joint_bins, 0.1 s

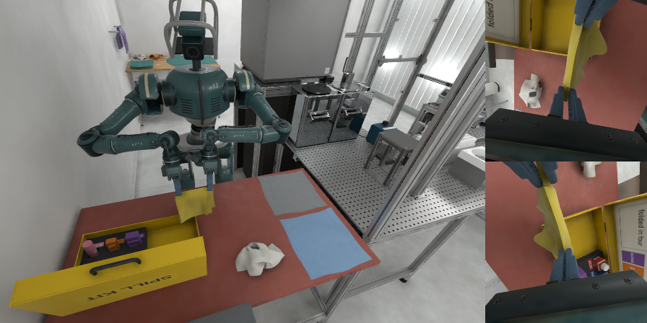R joints 66 42 -73 120 56 -91 -18, 446 -134 209, 35 3 -94, 94 0 35, 2. L joints 75 17 -83 107 56 -91 -4, 444 -13 212, 35 -8 -93, -94 0 -35, 10. Torso joints 480. Base. Camera 1112 -66 843, -77 21 -60, 24 97 4

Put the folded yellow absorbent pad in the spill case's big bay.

128 127 128 128 128 127 128 0 128 129 128 129 128 128 128 11 128 131 117 125
